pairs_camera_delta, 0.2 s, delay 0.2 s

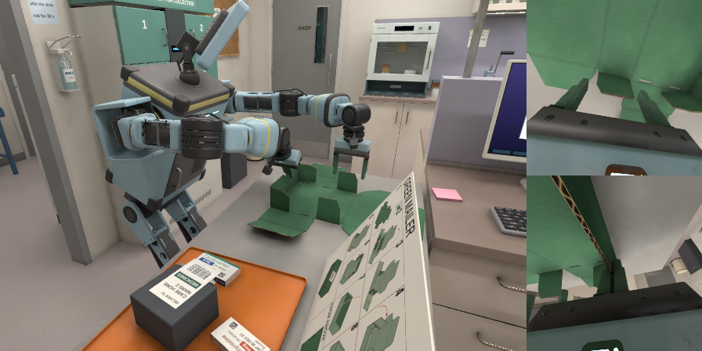R 97 -7 1130, 28 55 79, -89 -17 43, 3. L 304 -9 1103, 0 92 40, -88 -19 43, 88. Base. Camera 506, -1 -92 -40

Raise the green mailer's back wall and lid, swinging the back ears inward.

R: position x=+0 y=+6 z=+3 rotation rx=+0.1 ry=-0.6 rz=+0.2 grip=-2 | L: position x=-12 y=+19 z=+15 rotation rx=-0.1 ry=+0.3 rz=+0.2 | base forward=+0 left=+0 turn_left=+0.0
